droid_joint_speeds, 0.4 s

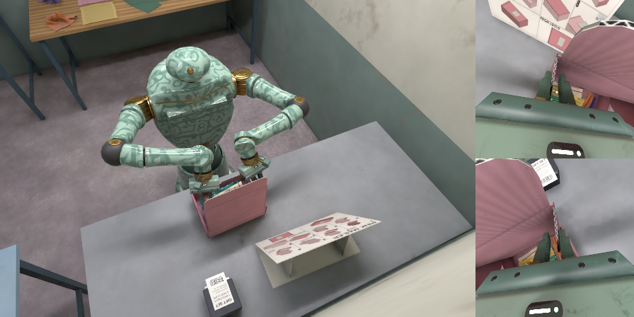R joints 123 24 -107 107 -137 97 70, 566 -104 1024, 56 -15 -82, -25 -97 0, 18. L joints 111 30 -92 109 101 -112 129, 565 124 1024, 55 14 -82, 24 -97 0, 15. Torso joints 265. Base. Camera 1016 -169 2039, -51 21 -84, 38 93 1

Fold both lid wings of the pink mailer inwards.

[0.00, -0.09, 0.00, -0.08, -0.01, 0.06, 0.06, 0.84, 0.03, -0.10, -0.04, -0.09, 0.05, -0.04, 0.10, 0.83, 0.000, 0.000, 0.000, 0.000]
